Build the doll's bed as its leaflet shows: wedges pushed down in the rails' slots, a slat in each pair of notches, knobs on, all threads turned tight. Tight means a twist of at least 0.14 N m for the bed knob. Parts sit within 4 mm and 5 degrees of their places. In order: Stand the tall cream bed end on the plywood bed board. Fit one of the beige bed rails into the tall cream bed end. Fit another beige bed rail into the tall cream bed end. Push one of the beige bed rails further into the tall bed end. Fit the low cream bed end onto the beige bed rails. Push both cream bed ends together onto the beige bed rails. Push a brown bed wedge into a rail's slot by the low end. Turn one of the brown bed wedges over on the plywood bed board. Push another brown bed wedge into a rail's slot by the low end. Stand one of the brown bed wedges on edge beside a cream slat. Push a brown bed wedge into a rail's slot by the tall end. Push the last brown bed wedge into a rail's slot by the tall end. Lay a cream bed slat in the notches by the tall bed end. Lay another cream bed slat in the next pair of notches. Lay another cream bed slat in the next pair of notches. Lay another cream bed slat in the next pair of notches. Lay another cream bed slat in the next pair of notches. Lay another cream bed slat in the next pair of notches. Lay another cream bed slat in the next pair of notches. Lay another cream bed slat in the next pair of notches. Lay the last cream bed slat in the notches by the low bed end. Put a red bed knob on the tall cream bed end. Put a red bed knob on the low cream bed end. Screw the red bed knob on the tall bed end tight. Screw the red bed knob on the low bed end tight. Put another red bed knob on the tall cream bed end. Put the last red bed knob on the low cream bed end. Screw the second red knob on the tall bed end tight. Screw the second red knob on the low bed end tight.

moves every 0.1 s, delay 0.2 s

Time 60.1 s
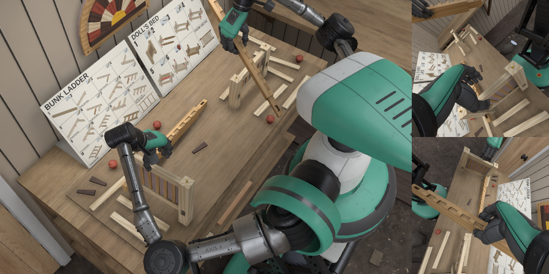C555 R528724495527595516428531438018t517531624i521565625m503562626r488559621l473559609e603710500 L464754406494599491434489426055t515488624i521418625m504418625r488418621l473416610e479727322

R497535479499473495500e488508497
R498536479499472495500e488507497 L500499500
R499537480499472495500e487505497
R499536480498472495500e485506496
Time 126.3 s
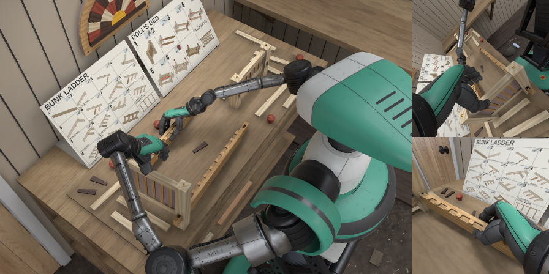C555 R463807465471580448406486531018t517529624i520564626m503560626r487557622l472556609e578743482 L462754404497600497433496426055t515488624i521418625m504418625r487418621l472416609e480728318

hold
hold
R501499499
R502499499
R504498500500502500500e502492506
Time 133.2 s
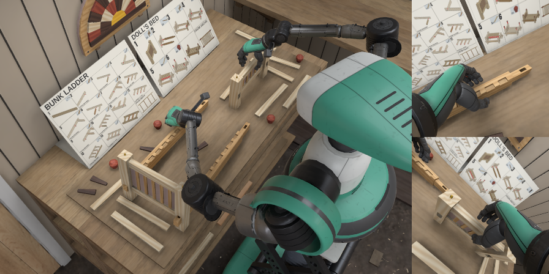C555 R543784537500600500409500541040t515519624i521573625m504574625r488575622l472576609e640711495 L479809485520595525578500437045t515483624i521424625m504423625r487423621l472423609e499747374

Rt500504500i500495500m500495500r500494500l500495500 Lt500497500i500504500m500505500r500505500l500506500
Rt500504500i500495500m500495500r500494500l500495500 Lt500497500i500504500m500505500r500505500l500505500
R500500500t500504500i500495500m500495500r500494500l500495500 L500500500t500496500i500504500m500505500r500505500l500505500
Rt500504500i500495500m500495500r500494500l500495500 Lt500496500i500504500m500505500r500505500l500505500
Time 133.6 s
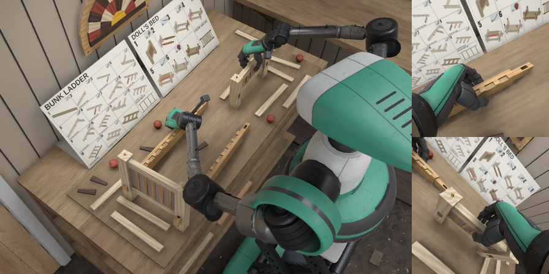C555 R543785537500600500409500541029t515523624i521567625m504568625r488567622l472570609e639711495 L479810485519595525578501437035t515479624i521430625m504429625r487429621l472431609e500748374

Rt500504500i500495500m500495500r500494500l500495500 Lt500496500i500504500m500505500r500505500l500505500
Rt500505500i500495500m500495500r500494500l500495500 Lt500496500i500504500m500505500r500505500l500505500
Rt500505500m500495500r500494500l500495500 Lt500496500i500504500m500505500r500505500l500505500
Rt500505500i500500499m500495500r500494500l500495500 Lt500496500i500505500m500505500r500505500l500505500
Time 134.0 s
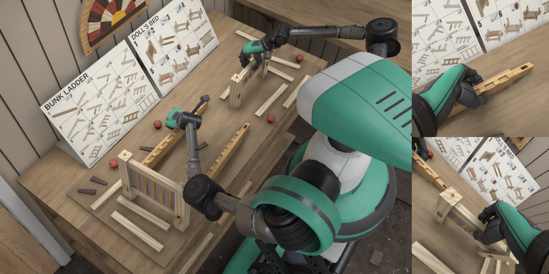C555 R543786537500600500409500541019t515528624i521562626m504562625r488560622l472564609e639711495 L479810485519595525578501437025t515475624i521434625m504435625r487435621l472437609e500748374

Rt500499500m500495500r500494500l500495500 Lt499500500i501500500m500501500r500505500l500503500
Rt500508498i500494498m500498499r500498499l500495500 Lt501487497i500506498m500503498l501500500
Rt502522492i499487496m500496497r500497498 Lt502473490i499512495m500506496l500499500
Rt504535485i499482494m500493496r500499499 Lt504464484i499518493m500510495r501505498
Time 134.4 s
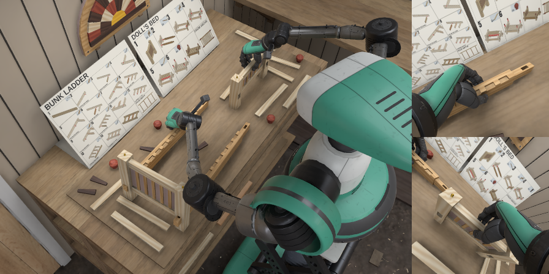C555 R543785537500600500409500541016t515528625i521561625m504557626r487554623l472558609e639711495 L479810485519595525578501437022t515474625i521437626m504438626r487441622l472442609e500748374

Rt504537483i499480493m501491496r501495498 Lt504466485r501506498
Ri499480492m501491496 Lt503466486i500519493m501511496l500501500
Rr501494497 Lt503467486i499519493
Lt505467486
Rt503535484i499479491 Li499515495
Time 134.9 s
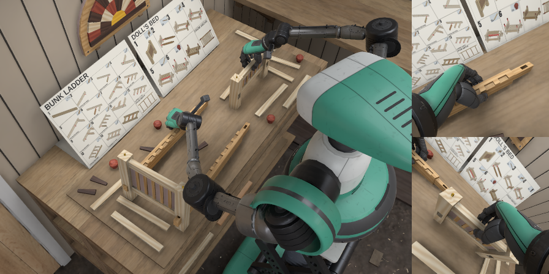C555 R543785537500600500409500541012t516532624i522560626m504557625r488554622l472555609e639711495 L479810485519595525578501437018t516471624i521437625m504439625r487441622l472441609e500748374

hold
Lt504466486
hold
Lt502467485
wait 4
Rt504534484i499485494r501496498
hold
hold
Rt503534484r500495498
Rt502534484
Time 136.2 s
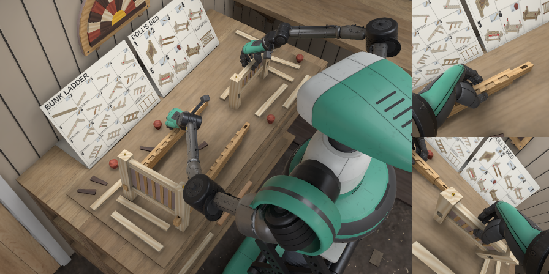C555 R543785537500600500409500541012t516532624i521560626m504558625r488555622l472555609e639711495 L479810485519595525578501437018t516471624i522437625m505438626r487440622l472441609e500748374

Ri499486495
hold
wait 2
R499487499500497500500 L500499500
R498475497500493500500 L500497500
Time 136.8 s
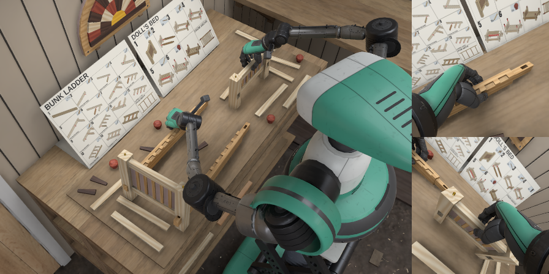C555 R543785537500600500409500541012t516532624i521561626m504558625r487554622l472555609e639711495 L479810485519595525578501437018t516471624i522437625m505438626r487440622l472441609e500748374

R495475493500484500500e500493501 L499493499501499499500
R493485487500476499500 L499489498503499498500
R491491485500472500500 L498486497504499497500
R491495485500471500500 L497484496505499497500
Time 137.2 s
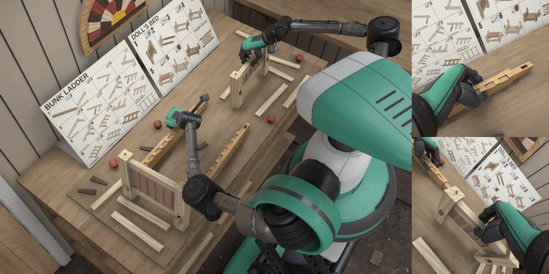C555 R542778535500600500403501525012t517534624i520562626m504558626r487554622l472555609e640710495 L478809485519595526578501437018t516471624i522437625m505438626r487440622l472441609e499747374

R491496485500471500500 L496482497505499497500
R491496485500471500500 L497482497505499496500
R492496485500471500500 L498483497504500497500e491497491
R492496485500471500500e478500506 L499486498504500498500e492497493
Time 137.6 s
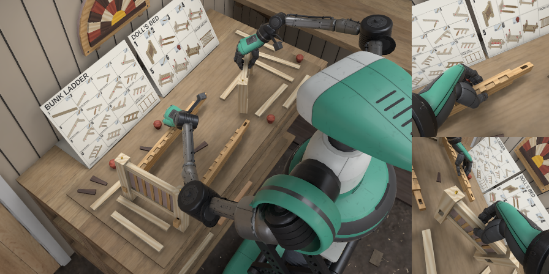C555 R538777528501600500401501483012t517534624i520562626m504558626r487554622l472555609e635710497 L477802484523592533579502438018t516471624i522437625m505438626r487440622l472441609e497748369

R492495486500471500500e476499505 L499491499
R492495486500471500500e473500505
R492496485500471500500e473500504 L500496500500500499500
R492497485500471500500
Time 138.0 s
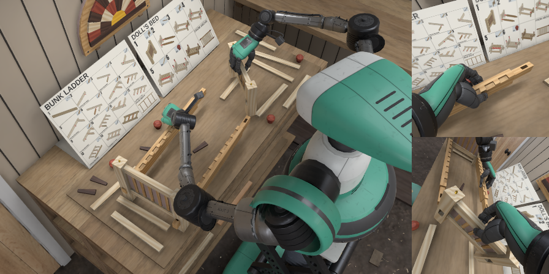C555 R534775522501600500418500443012t517534624i520562626m504558626r487554622l472555609e625710499 L477798484525590537579503438018t516471624i522437625m505438626r487440622l472441609e494747366

R492496486501473500500
R493497486501475500500
R492503484500479500500
R491510483500484500500
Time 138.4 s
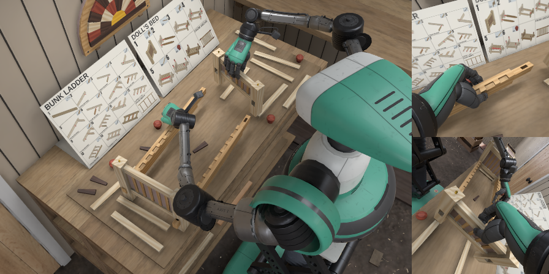C555 R531774516500600501448501415012t517534624i520562626m504558626r487554622l472555609e614711500 L477798484526589537579503438018t516471624i522437625m505438626r487440622l472441609e494747366

R491514484500491500500
R493514487500496500500
R497508493
R500501497
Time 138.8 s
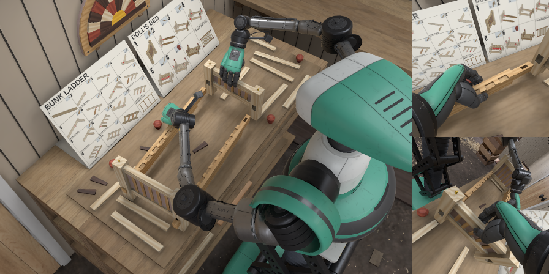C555 R527780509501600500466500406012t517534624i520562626m504558626r487554622l472555609e606713500 L477798484526589537579503438018t516471624i522437625m505438626r487440622l472441609e494747366

hold
hold
hold
R499498498499497501500
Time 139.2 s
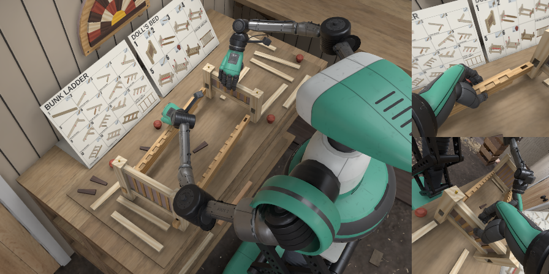C555 R527781508501600500467500406012t517534624i520562626m504558626r487554622l472555609e605714500 L477798484526589537579503438018t516471624i522437625m505438626r487440622l472441609e494747366

R497498496498495501500
R497499495497495501500
R498499496498496501500
hold
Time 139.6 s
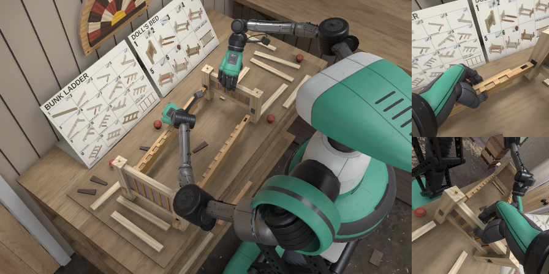C555 R526781507500600498471498404012t517534623i520562626m504558626r487554622l472555609e603715499 L477798484526589537579503438018t516471624i522437625m505438626r487440622l472441609e494747366

hold
hold
hold
hold
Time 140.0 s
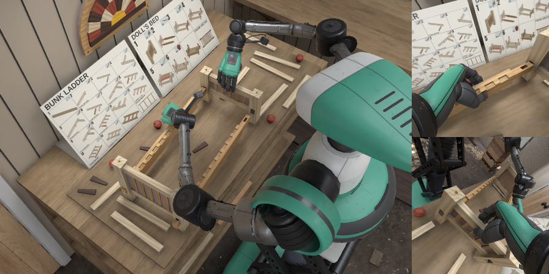C555 R525781507499600496474496403012t517534623i520562626m504558626r487554622l472555609e602715499 L477798484526589537579503438018t516471624i522437625m505438626r487440622l472441609e494747366

hold
R501498499499499500500
R501498498
R500498497
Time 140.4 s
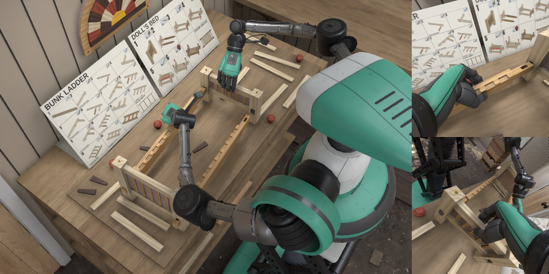C555 R525781507499600496474496403012t517534623i520562626m504558626r487554622l472555609e602715499 L477798484526589537579503438018t516471624i522437625m505438626r487440622l472441609e494747366

R499498497
R499498497
R499499497
R499499497
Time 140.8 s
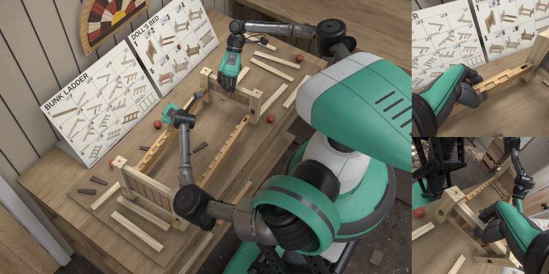C555 R525781506499600495475495403012t517534623i520562626m504558626r487554622l472555609e601716499 L477798484526589537579503438018t516471624i522437625m505438626r487440622l472441609e494747366

R499498496
R498498495
R498498495
hold
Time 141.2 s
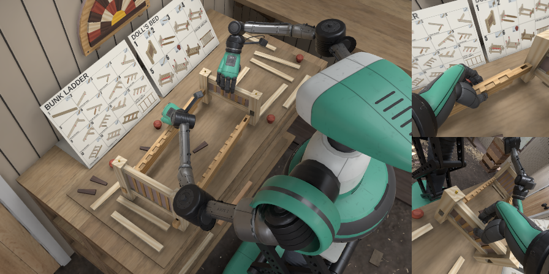C555 R524781505499600495475495403012t517534623i520562626m504558626r487554622l472555609e601716499 L477798484526589537579503438018t516471624i522437625m505438626r487440622l472441609e494747366

hold
hold
hold
hold
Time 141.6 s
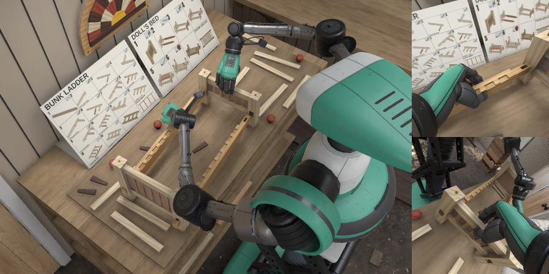C555 R524781504499600495475495403012t517534623i520562626m504558626r487554622l472555609e601716499 L477798484526589537579503438018t516471624i522437625m505438626r487440622l472441609e494747366

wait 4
L500499499t502481494i499509498m500506498r500503499
L500498499t500498500i500501500m500501500r500501500
L501499499t500501500i500499500m500499500r500499500l500499500
Lt500501500i500498500m500498500r500498500l500498500
Lt500501499i500498499m500498499r500497500l500497500
L500497499i500497500m500497500r500497500l500496500
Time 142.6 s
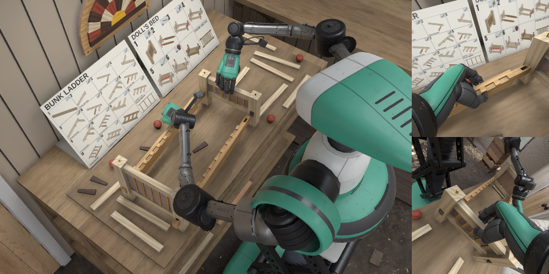C555 R524781504499600495475495403012t517534623i520562626m504558626r487554622l472555609e601716499 L477798484526589537579503438022t516473624i522436626m505437626r487440622l472441609e494747366

R500497499 L500485499t500506500i500493500m500492500r500491499l500491500
L502472496t499512500i500488500m500487500r500485499l501486501
L513469486t499515501i500484500m500485500r500481499l500481501
L527475475m499487500r500486500l500485500
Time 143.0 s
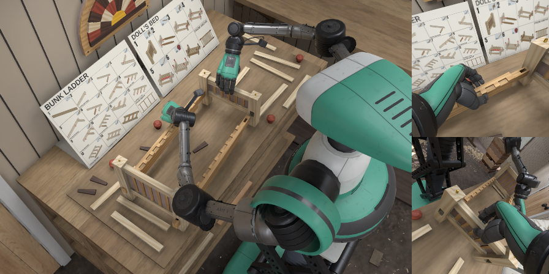C555 R524782504499600495475495403012t517534623i520563626m504558626r487554622l472555609e601716499 L477793484526589537579503438031t516477624i522431626m505432626r487433622l472434609e493746366

L536486466499499500500t500506500l500490499e493505470
L541496462498499500500i499498500l500495499e496507469
L543502461498500500500e499510470
L543504461498500500500e501511472
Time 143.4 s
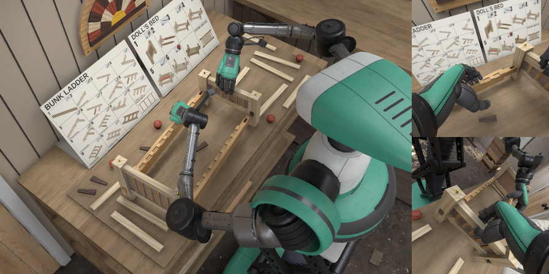C555 R524781504499600495475495403012t517534623i520563626m504558626r487554622l472555609e601716499 L488784473525590537580503439058t515490625i522417625m504417626r487417622l473416609e489747356

L541502463
L538502465498500500500
L534504469
L529506474
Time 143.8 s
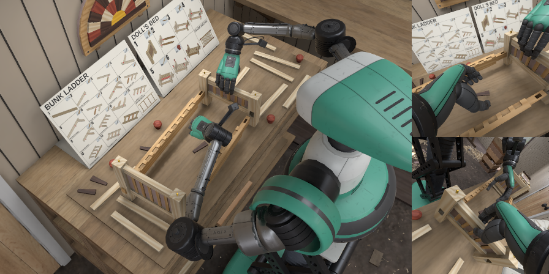C555 R524781504499600495475495403012t517534623i520563626m504558626r487554622l472555609e601716499 L506785457524590536580502440058t515490624i521416626m504416626r487417622l473414609e490751343

L520512482e504505489
L512516490
L505511495499500500500
hold
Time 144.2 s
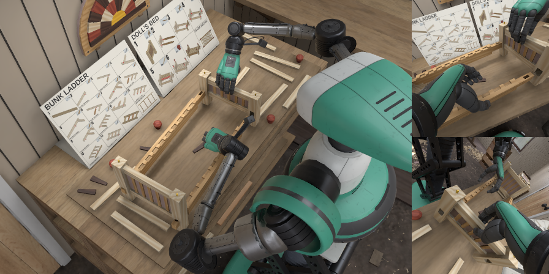C555 R524781503499600495475495403012t517534623i520563626m504558626r487554622l472555609e601716499 L516789447524591534580502440059t515490624i521416626m504416626r487417622l473414609e492754337

hold
hold
hold
hold
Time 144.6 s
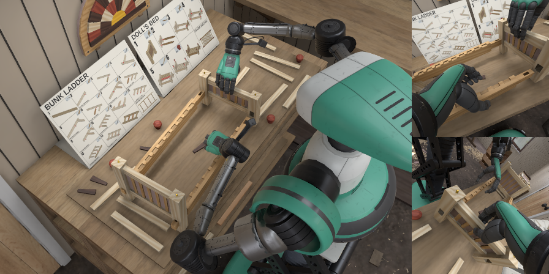C555 R524781504499600495475495403012t517534623i520563626m504558626r487554622l472555609e601716499 L517791447524591534580501440059t515490624i521416626m504416626r487417622l473414609e493755336

hold
hold
hold
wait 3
L500509498t500494500i500504500m500505500r500505500l500505500
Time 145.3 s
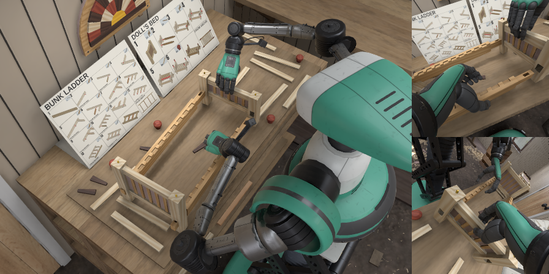C555 R524781504499600495475495403012t517534623i520563626m504558626r487554622l472555609e601716499 L517791447524591534580501440059t515490624i521416626m504416626r487417622l473414609e493755336

L499518496500501500500i500505500
L499522495m500506500r500505500l500505500
L499521495500501500500t500496500i500505500m500506500r500505500l500505500
L499516497t500496500i500505500m500506500r500505500l500505500
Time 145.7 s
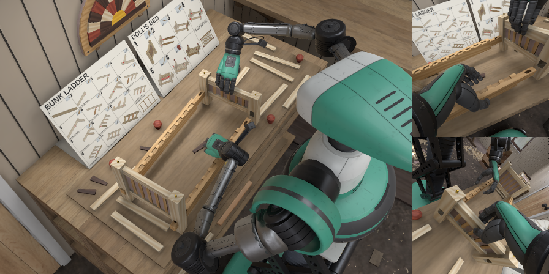C555 R524781504499600495475495403012t517534623i520563626m504558626r487554622l472555609e601716499 L516796446524591533580501439050t515485624i521420626m504421626r487421622l473419609e493756335

L499509498i500505500m500506500r500505500l500505500
L500503499t500496500i500506500m500506500r500505500l500505500
Lt500496500i500505500m500506500r500505500l500505500
Lt500496500i500506500m500506500r500505500l500505500
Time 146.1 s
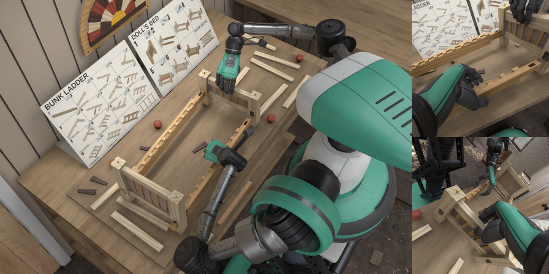C555 R524781504499600495475495403012t517534623i520563626m504558626r487554622l472555609e601716499 L516802445524591533579501439040t515481624i521426626m504428626r487426622l473425609e495757333

Lt500496500i500506500m500506500r500505500l500505500
Lt500496500i500506500m500506500r500505500l500505500
Lt500496500i500506500m500506500r500505500l500505500
Lt500495500i500506500m500506500r500505500l500505500
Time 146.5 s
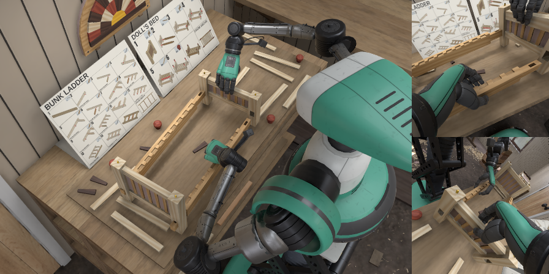C555 R524781504499600495475495403012t517534623i520563626m504558626r487554622l472555609e601716499 L516802445524591533579501439028t515477624i521433626m504435626r487433622l473431609e495757332

Lt500495500i500506500m500506500r500505500l500505500
Lt500499500i500502500m500502499r500506500l500505500
L501500499t501487497i500506498m500504498r500507500l500507500
Lt502475492i500511495m500506496
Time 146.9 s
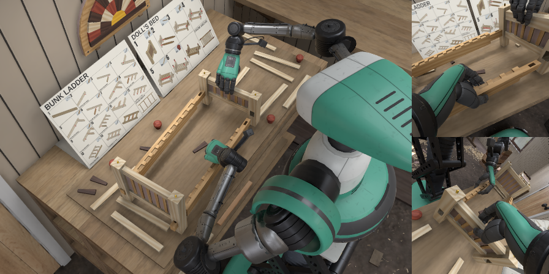C555 R524781504499600495475495403012t517534623i520563626m504558626r487554622l472555609e601716499 L516802445524591533579501439021t515475625i521438626m504440627r487439622l473437609e495757332

Lt503467487i500516493m501509495r501505498
Lr501506498
Lt502468488i499517494m501511496l500502500
Lt502469488
Lt503469488
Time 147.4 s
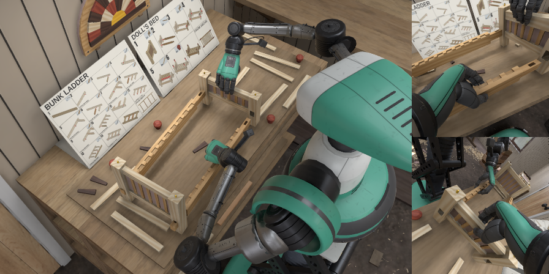C555 R524781504499600495475495403012t517534623i520563626m504558626r487554622l472555609e601716499 L516802445524591533579501439018t516473624i522439625m504440625r487442622l473443609e495758332

Li499513496
hold
Lt502468488i499513495
Lt501468488
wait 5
L500499499
L500498499
L500497499501500500500
L501495499
L502493498502500499500
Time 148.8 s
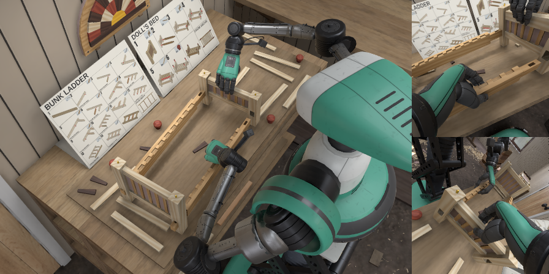C555 R524781504499600495475495403012t517534623i520563626m504558626r487554622l472555609e601716499 L516802445524591533579501439018t516473624i521439625m504441626r487442622l472444609e495757332

L501490498503501498500e496495496
L501492498502501498500e496495496
L501493499502500499500e498497498
L501495499501500499500
